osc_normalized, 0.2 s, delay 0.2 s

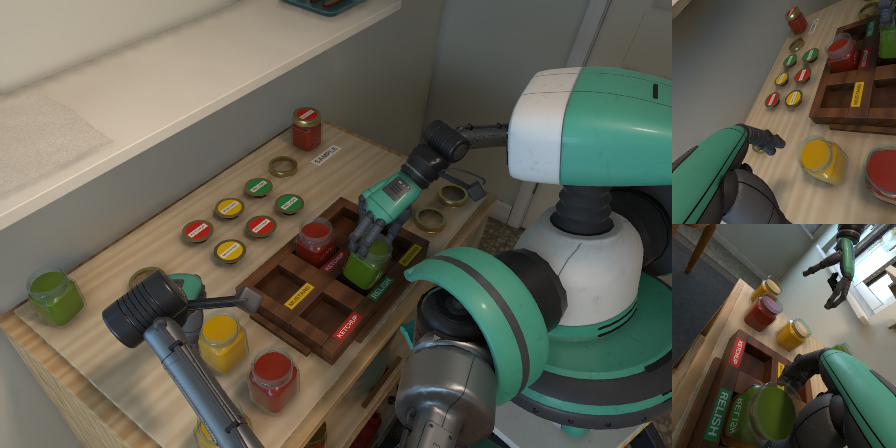R 366 119 142, 11 18 -98, -11 98 17, 57, tips 16 10 125, 24 83 125, 6 82 125, -10 43 56, -22 42 51. L 326 476 192, 0 0 -100, -91 42 0, 96, tips 15 12 123, 24 -105 124, 6 -106 125, -10 -40 66, -22 -39 60. Base. Camera -123 565 812, 59 -43 -69, -56 -83 4

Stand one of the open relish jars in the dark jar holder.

[0.025, 0.052, -0.060, -0.082, 0.043, -0.001, 0.12, 0.000, 0.000, 0.000, 0.000, 0.000, 0.000, 0.000, 0.000, 0.000, 0.000, 0.000, 0.000, 0.000, 0.000, 0.000, 0.000, 0.000, 0.000, 0.000, 0.000, 0.000, -1.00, 0.000, 0.000, 0.000, 0.000, 0.000, 0.000, 0.000, 0.000, 0.000, 0.000, 0.000, 0.000, 0.000, 0.000, 0.000, 0.000, 0.000, 0.000]
